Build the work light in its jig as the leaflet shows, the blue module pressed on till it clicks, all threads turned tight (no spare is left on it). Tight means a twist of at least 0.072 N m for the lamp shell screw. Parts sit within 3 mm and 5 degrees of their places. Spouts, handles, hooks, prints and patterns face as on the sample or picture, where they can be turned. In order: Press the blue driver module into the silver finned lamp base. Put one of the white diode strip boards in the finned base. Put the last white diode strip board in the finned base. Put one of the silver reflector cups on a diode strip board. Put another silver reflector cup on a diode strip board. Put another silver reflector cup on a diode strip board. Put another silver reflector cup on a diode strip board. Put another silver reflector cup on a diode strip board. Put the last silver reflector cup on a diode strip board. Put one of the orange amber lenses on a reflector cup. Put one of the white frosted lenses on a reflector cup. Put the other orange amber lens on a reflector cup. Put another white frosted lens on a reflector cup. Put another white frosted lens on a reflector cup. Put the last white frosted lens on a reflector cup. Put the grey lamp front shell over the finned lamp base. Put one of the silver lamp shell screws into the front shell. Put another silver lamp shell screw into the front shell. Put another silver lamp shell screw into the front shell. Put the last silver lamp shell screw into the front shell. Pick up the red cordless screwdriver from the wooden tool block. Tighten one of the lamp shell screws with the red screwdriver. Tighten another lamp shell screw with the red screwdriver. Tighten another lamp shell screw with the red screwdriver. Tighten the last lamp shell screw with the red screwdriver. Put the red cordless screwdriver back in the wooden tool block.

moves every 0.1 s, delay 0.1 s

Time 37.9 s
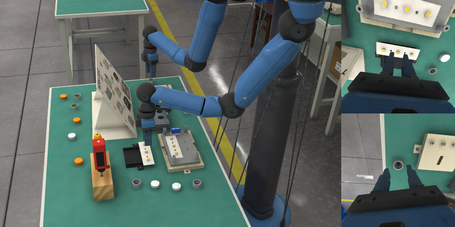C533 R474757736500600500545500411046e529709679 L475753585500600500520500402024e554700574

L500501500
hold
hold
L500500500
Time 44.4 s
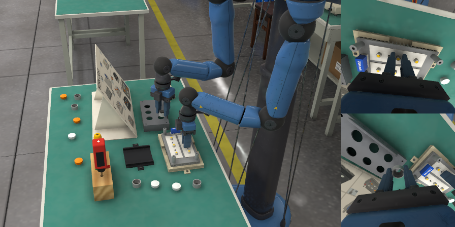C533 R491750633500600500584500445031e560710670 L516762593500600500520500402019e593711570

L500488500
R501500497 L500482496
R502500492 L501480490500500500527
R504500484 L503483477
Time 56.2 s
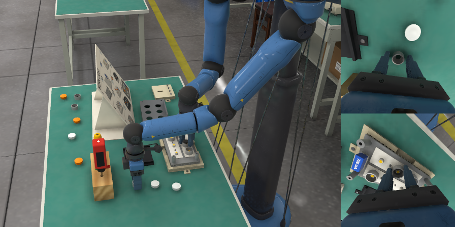C533 R516760593500600500583500445031e547712667 L468768541501600500520500402046e545693557

hold
R500500500
hold
hold
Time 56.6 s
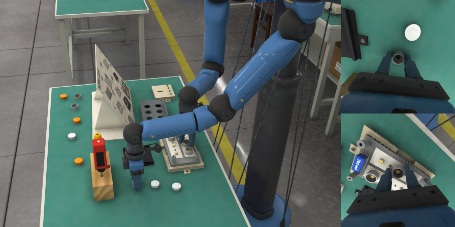C533 R516761593500600500583500445038e547712667 L468768541501600500520500402031e545693557

hold
R500498500
R500492500 L500495500500500500497
R499485501 L500489500500500500497
R497482504 L501484501
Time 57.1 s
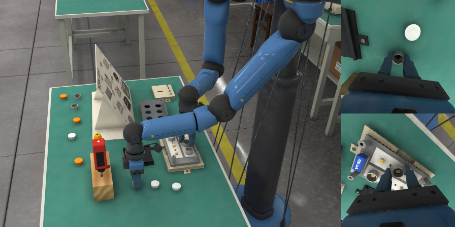C533 R516758593500600500583500445038e547712666 L468766541501600500520500402031e545693557

R493483509 L504479504
R485485518 L510475510
R477488526 L516473516
R471492533 L522477523
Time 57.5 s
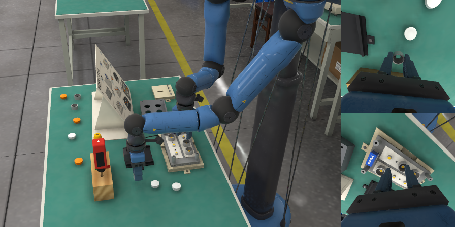C533 R511751599500600500583500445038e548711668 L471756544500600500520500402031e551697560

R469495537 L527483528
R470498536 L531490532
R471499533 L534494534
R477500526 L535498534
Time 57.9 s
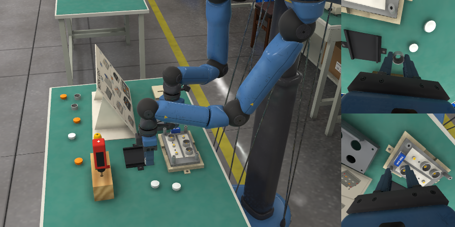C533 R498749614500600499583499445038e553711669 L483749557500600500520500402031e564704566

R484500519 L534500534
R490500512 L532501532
R495500506 L529500528
L522500522
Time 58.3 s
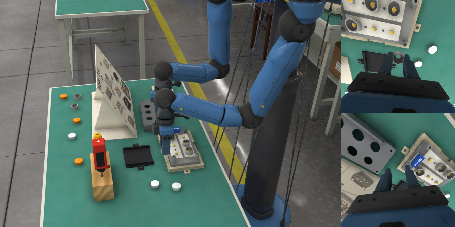C533 R491749622500600499583500445038e553711668 L498749571500600500520500402031e577709570

R499500500 L515501515
L509501509
L504500504
hold
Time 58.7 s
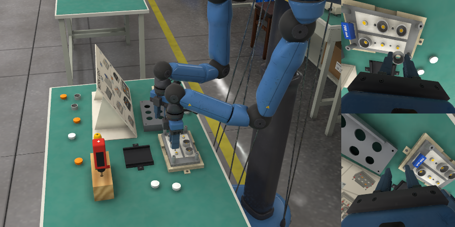C533 R491749622500600500583500445038e553711668 L504749577500600500520500402031e581710570

hold
hold
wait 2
L503504502
L506509502
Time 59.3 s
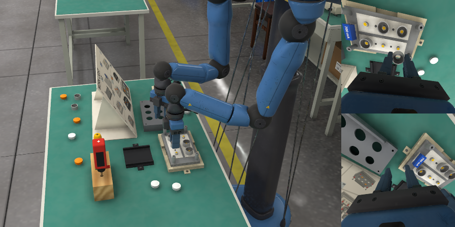C533 R491749622500600500583500445038e553711668 L504750578501600500520500402031e581710570

L506517502500500501500
L503523501
L502520500
L500513500500500500507
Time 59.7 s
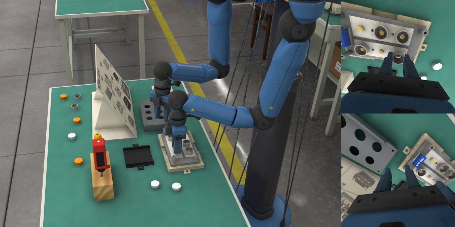C533 R491749622500600500583500445038e553711668 L506758578500600500520500402031e585711570

L500506500
L500501500
hold
R501499500 L500499500
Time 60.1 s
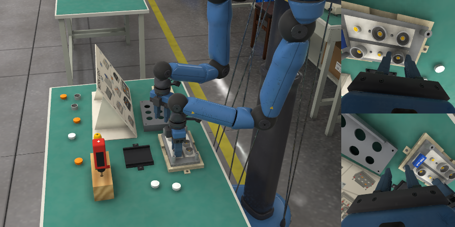C533 R491749622500600500583500445038e553711668 L506760578500600500520500402038e585711570

R500496501 L500492500
R498492502500501500500 L500485500
R492489506498505501500 L500484500
R488488511497509502508 L500486500
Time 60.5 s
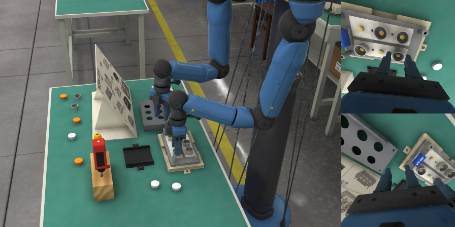C533 R489746623499600498582500442038e553711667 L506755578500600500520500402038e584710570

R485489514496512504500 L500486500
R483492515495514505500 L500486500
R483495516495515505500 L500490500
R482496516496515505500 L500495500
